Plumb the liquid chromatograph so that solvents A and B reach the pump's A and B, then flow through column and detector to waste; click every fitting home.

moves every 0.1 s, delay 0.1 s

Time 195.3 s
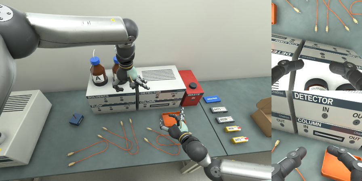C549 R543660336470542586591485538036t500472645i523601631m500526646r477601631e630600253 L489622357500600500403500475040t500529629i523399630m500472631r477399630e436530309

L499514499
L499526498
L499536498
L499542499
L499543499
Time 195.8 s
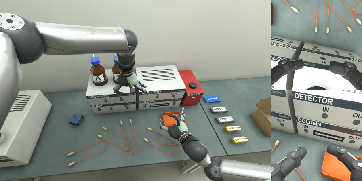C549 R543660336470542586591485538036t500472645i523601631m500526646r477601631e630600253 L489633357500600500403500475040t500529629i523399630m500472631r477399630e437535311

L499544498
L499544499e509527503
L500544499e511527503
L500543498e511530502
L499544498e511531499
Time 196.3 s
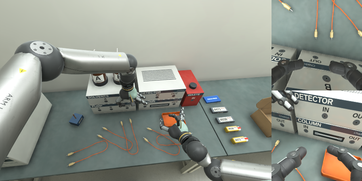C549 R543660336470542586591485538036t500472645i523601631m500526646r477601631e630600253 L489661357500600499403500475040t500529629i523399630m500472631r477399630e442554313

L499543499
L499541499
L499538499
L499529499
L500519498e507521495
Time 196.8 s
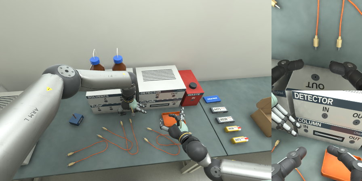C549 R543660336470542586591485538036t500472645i523601631m500526646r477601631e630600253 L489682357500600499403500475040t500529629i523399630m500472631r477399630e447567311

L499507499
L499502498
hold
hold
L501509498500498500500t500496500m500504500
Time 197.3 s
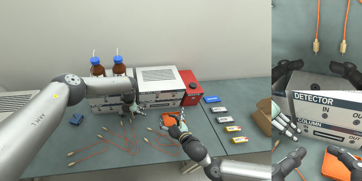C549 R542660336470542586591485538036t500472645i523601631m500526646r477601631e630600253 L489687357500600500403500475040t500529629i523399630m500472631r477399630e449572310

L502519498500497500500t500494500m500505500
L501524498500497500500m500505500e514526490
L500523498m500505500e514526489
L500518498t500498500m500505500
L499511499t500498500m500505500
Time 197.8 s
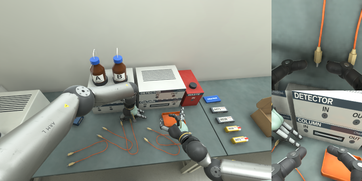C549 R543660336470542586591485538036t500472645i523601631m500526646r477601631e630600253 L490698357500600499404499471029t500524629i523399630m500478631r477399630e454582307

L499505498t500497500m500505500
L499502498t500497500m500505500
Lt500496500m500505500
Lt500496500m500505500
Lt500496500m500505500
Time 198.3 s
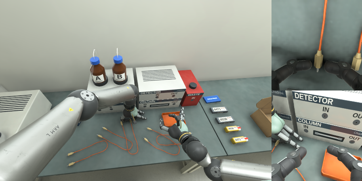C549 R542660336470542586591485538036t500472645i523601631m500526646r477601631e630600253 L490700357500600500404500472018t500521629i523399630m500485631r477399630e457585305

Lt500496500m500505500
Lt500496500m500505500
Lt500496500m500505500
Lt500500499m500501499
Lt500499498i500500499m500503497r500500499
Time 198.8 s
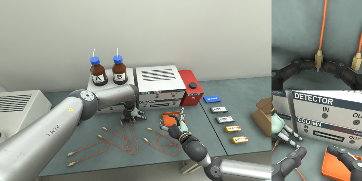C549 R542660336470542586591485538036t500472645i523601631m500526646r477601631e630600253 L490700357500600500404500472009t500517630i523399630m500490631r477399630e457585305

Lt500498498i500502502m500505497r500502502
Lt500497499i500504503r500504503
L498497498t500497499i500504503r500504503
L498494498t500496499i500504503r500504504e499501499
L498490498i500506505m500504499r500506505
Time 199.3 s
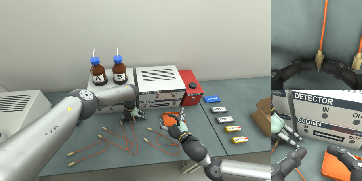C549 R542660336470542586591485538036t500472645i523601631m500526646r477601631e630600253 L490700357500600500404500472006t500516629i523402633m500492629r477402633e456585306

L498487498i500506505m500505498r500506504
L499483499t500496498i500506504m500506497r500503502
L499484499t500495498i500502502m500507496r500502501
L499489498i500502501m500508496r500506504
Li500505503
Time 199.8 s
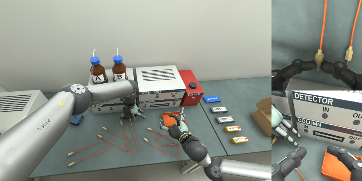C549 R542660336470542586591485538036t500472645i523601631m500526646r477601631e630600253 L490693357500600500404500472005t500515629i523409638m500492630r477408637e451581308

Lr500507504
Lt500495497i500506503r500505503
Li500505503r500504502
Li500505502r500504502
L499495498501499499500i500505502
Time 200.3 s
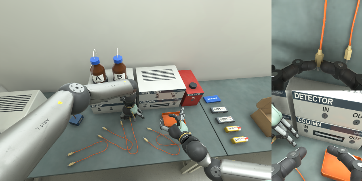C549 R543660336470542586591485538036t500472645i523601631m500526646r477601631e630600253 L489693357500600500404500471005t500515629i523416642m500492631r477416643e451580308

L499487496502499498500r500503501
R495498497499500501500 L498477493503498495500i500504502r500503501
R488496494498498503500 L498467489506497491500e444488503
R478493490497496505500 L498465487509496485500i500502501m500509495r500502501
R467490486496495508500 L498469486512495480500
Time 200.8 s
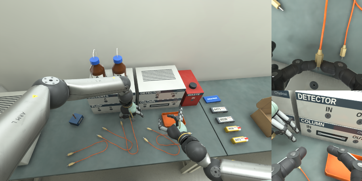C549 R539659335467543584591489540036t500472645i523601631m500526646r477601631e629600253 L490682353510599507406511468005t500515629i523422645m500492631r477421644e434575310

R458489483494494510500 L498475483514494476500
R452488480493493512500 L499479480516493471500
R450488479493492513500 L500480478516493467500
R450489481494491513500e488513511 L500481478516493466500e440528444
R453491485494492511500e485514513 L500481480516493466500e456529445
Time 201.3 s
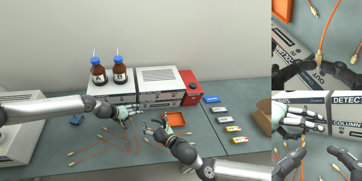C549 R515653325448543574585514551036t500472645i523601631m500526646r477601631e626605255 L491668345553576537430564468005t500515629i523423645m500492631r477422645e393581293

R461497496495495508500e483515513 L500482481515495466500e471531449
R471502505497497505500 L500484482514496468500e485531458
R482505508 L500489487511498476500
R491504507 L501494491507499485500
R497502504 L502498495504500492500
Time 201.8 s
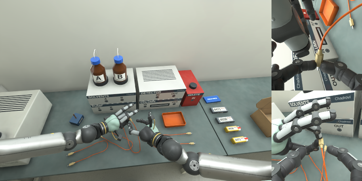C549 R498654326439541568579525556036t500472645i523601631m500526646r477601631e618613261 L491659338577531556474595483005t500515629i523423645m500492631r477422645e378595269

hold
L501500498
L501500498500500500500
hold
hold
R501500499 L501500499
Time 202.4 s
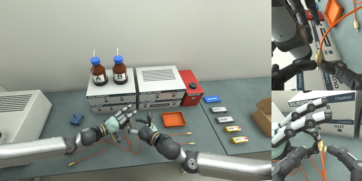C549 R498654326439541568579525556036t500472645i523601631m500526646r477601631e617614262 L491659337578526556479597485005t500515629i523423645m500492631r477422645e379598267

L502500499
R501500499
hold
hold
R500500500t500501500i500502498r500502498
R500504503499500501500t500504500m500497500
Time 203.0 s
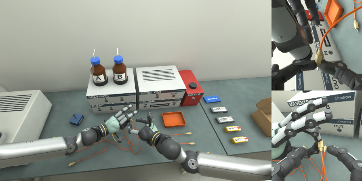C549 R498654326439541568579525556036t500472645i523601631m500526646r477601631e617613261 L491659337578526556479597485005t500515629i523423645m500492631r477422645e379598268

R499509507497499501500t500505500m500496500
R496510510t500505500m500496500
R494508510498500500500t500505500m500496500
R494506507t500505500m500496500
R496503504t500505500m500496500
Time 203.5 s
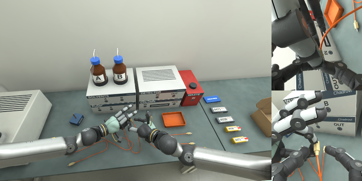C549 R496659331438543566578528555024t500479645i523600631m500521646r477600631e614614264 L491659337578526556479596485005t500515629i523423645m500492631r477422645e379598267

R497501501t500505500m500496500
Rt500505500m500496500
Rt500505500m500496500
Rt500505500m500496500
Rt500505500m500496500
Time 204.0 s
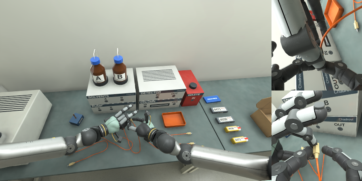C549 R495660332438543566578528555014t500485645i523600631m500516646r477600631e613615265 L491659337578526556479597485005t500515629i523423645m500492631r477422645e379598267

Rt500500499m500496500
Rt500499499m500496500
Rm500495500
Rt500509497i500502498m500490496r500502498
Rt500525489i500499500m500470482r500499500
Rt500536478i500496503m500456464r500496503
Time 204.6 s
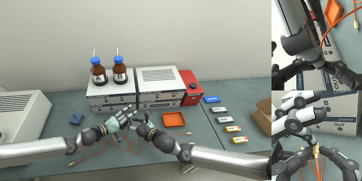C549 R495660332438543566578528555007t500486645i523600632m500510646r477600632e613615265 L491659337578526556479597485005t500515629i523423645m500492631r477422645e379598267

Rt500537474i500494505m500453458r500494505
Rt500536475i500495504m500452458r500495504 Lt500496498m500507495
R500499500i500497502m500452457r500497502 L499499500t500499500m500503499
R500499501i500497502r500497502 Lt500501500m500499500
L499499500
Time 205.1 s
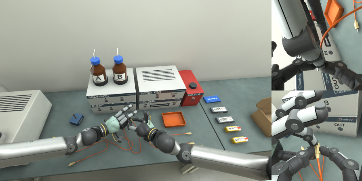C549 R495660332438543566578528555004t500489644i523591639m500510646r477591639e613615265 L491659337578526556479597485005t500515629i523423645m500492631r477422645e379598268

Ri500497502r500497502 Lt500501500m500499500
Lt500502500m500499500
L499499498t500504500m500497500
L496498496t500508500i500492496m500491500r500492496
R501500499 L492497493t500510500i500486492m500488500r500486492
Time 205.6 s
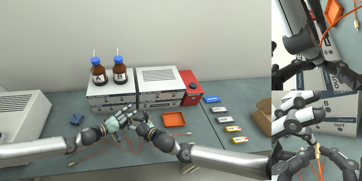C549 R495660332438543566578528555004t500489644i523588641m500510646r477588641e613615265 L491659337578526556479597485011t500518629i523423645m500490631r477422645e379598267

R504504503501503497500 L484495489499500501500t500511501i500486492m500487500r500486492
R510508509502507493500 L475493486498500503500t500511501i500487491m500488500r500487491
R517515517503513488500e484513500 L467493486495500507500t500507500i500489493r500488492
R524522525505518484500e474521500 L460495487492500512500t500503500i500491494r500490493
R528527529507521481500e463527498 L455495489489500516500t500499499i500493495
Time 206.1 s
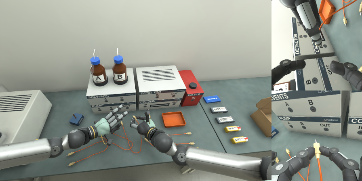C549 R501665339454548575588515544004t500489644i523588641m500510646r477588641e610618265 L478656331576535555471593479040t500531630i523403633m500473631r477402633e370590261

R530530530508522480500e454528499 L453495490487500518500
R529530530509521482500e450525502 L453495491487501519500i500498498r500499499
R524527529509518485500e453520504 L457497491488501517500r500498498
R516521527507512490500e462512507 L468497494490500513500
R508516524504507495500e473506508 L480498496493500509500i500498498
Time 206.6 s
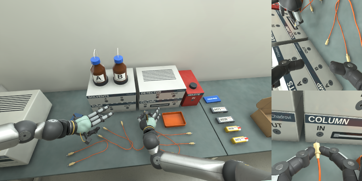C549 R517680355498543590598482511004t500489644i523588641m500510646r477588641e588630265 L453655326560568543445574460040t500530629i523399631m500472631r477399631e360571252

R503511519502503498500e483502507 L492499498497500505500i500497497
R501507511e491501505 L499499499r500497497
R501502505e496500503
R501500500500500500500e498500502
hold
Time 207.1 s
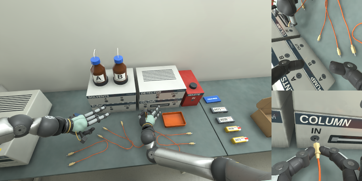C549 R518685363503541591597478506004t500489644i523588641m500510646r477588641e580632268 L449655325555573540441568457040t500530629i523400631m500472631r477399631e359568251

hold
Rt500534477i500499500m500451456r500499500
hold
R501499500 L502499499
Ri500496502r500496502
Ri500495503r500495503
hold
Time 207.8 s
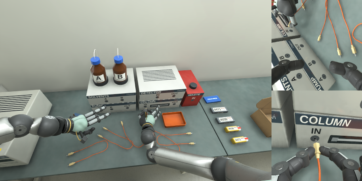C549 R518685363504541591597478506004t500489644i523585642m500510646r477585642e580632268 L450655325555573540441568457040t500530629i523400631m500472631r477399631e359568251

hold
R501502502
R501505504500501500500
R500506506 L501499500
R500507507501501500500
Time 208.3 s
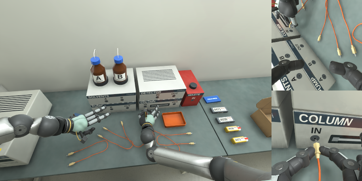C549 R518687364504541591597478505004t500489644i523581644m500510646r477581644e579632268 L450655325555573540441568457040t500530629i523400631m500472631r477399631e359568251

R501507506501501500500
R500506505
R500503506
R500500506
R500499506
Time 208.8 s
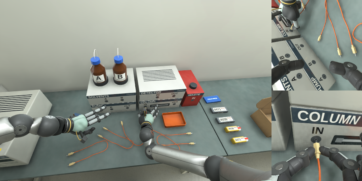C549 R517690368505540592597478504004t500489644i523581644m500510646r477581644e575633270 L450655325555573540441568457040t500530629i523400631m500472631r477399631e359568251

R500498507
R499497509
R499497510501501501500
R500498509
L501500500
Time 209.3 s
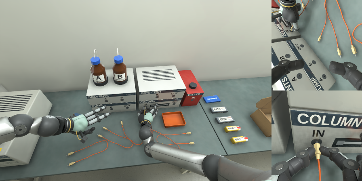C549 R517690370506540591598478503003t500490643i523581644m500511646r477581644e574633271 L449655326555573540441568457040t500530629i523400631m500472631r477399631e359568252

R500497508t500535476m500451458
hold
hold
R500497510
R499497513
